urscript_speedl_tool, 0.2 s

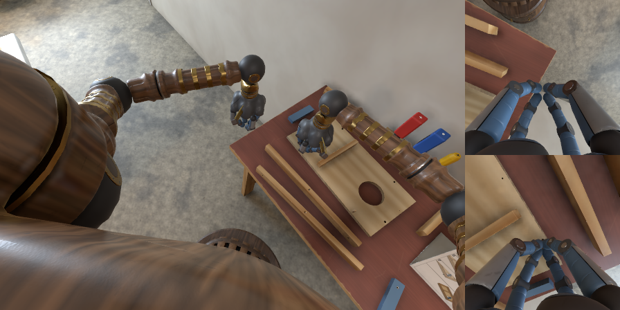R 307 824 442, 0 100 0, -72 0 69, 3, tips 0 -11 179, 11 0 180, -1 11 180, -11 0 179. L 57 770 531, 0 100 0, -95 0 -30, 12, tips 0 16 179, 16 0 179, 0 -16 179, -16 0 179. Base. Camera 876, 0 90 44, 100 0 0

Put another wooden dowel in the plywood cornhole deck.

speedl(in_tool([-0.001, 0.001, 0.012, 0.00, 0.00, 0.00]), a=5) # right
rq_move(255) # right
set_thumb([0.000, 0.000, 0.000]) # right
set_index([0.000, 0.000, 0.000]) # right
set_middle([0.002, -0.005, -0.004]) # right
set_ring([-0.006, 0.001, 0.000]) # right
speedl(in_tool([0.000, 0.000, 0.000, 0.00, 0.00, 0.00]), a=5) # left
rq_move(239) # left
set_thumb([0.000, 0.000, 0.000]) # left
set_index([0.000, 0.000, 0.000]) # left
set_middle([0.000, 0.000, 0.000]) # left
set_ring([0.000, 0.000, 0.000]) # left
set_base([0.000, 0.000, 0.00])
